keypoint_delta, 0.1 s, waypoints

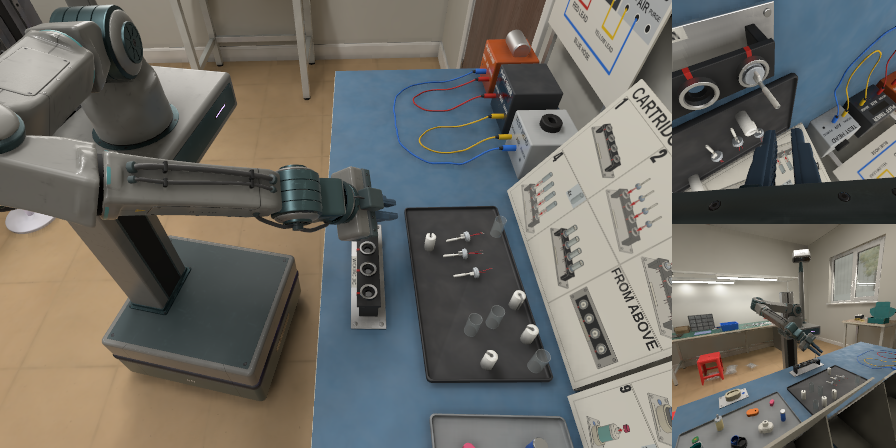R 72 549 503, 65 62 44, -10 -50 86, 13. Base. Camera 652, -3 76 65, 100 4 0

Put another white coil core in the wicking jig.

R518500510490514488515502476 B500500500
